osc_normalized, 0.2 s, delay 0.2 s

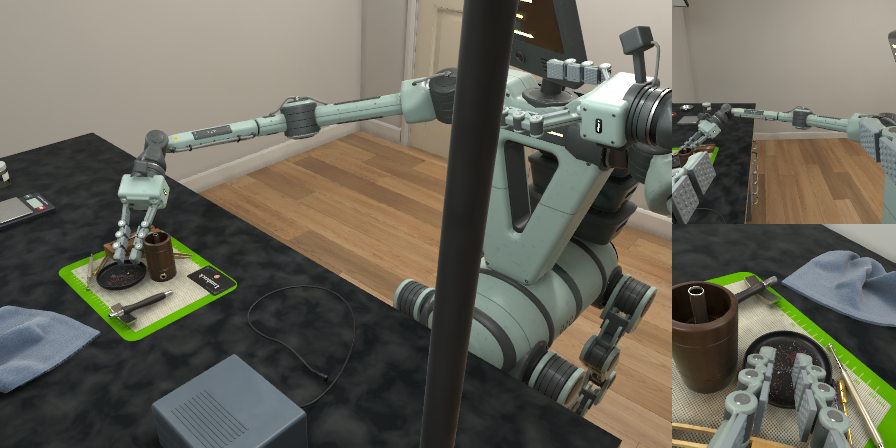R 756 -444 40, 65 57 -50, 66 -75 0, 17. L 423 120 403, -11 -99 -7, -96 9 25, 116. Camera 1125 486 644, -60 -61 -51, -71 70 -1

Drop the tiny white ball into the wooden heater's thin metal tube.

[0.020, 0.023, -0.054, 0.003, -0.005, 0.000, 0.79, 0.000, 0.000, 0.000, 0.000, 0.000, 0.000, -1.00]
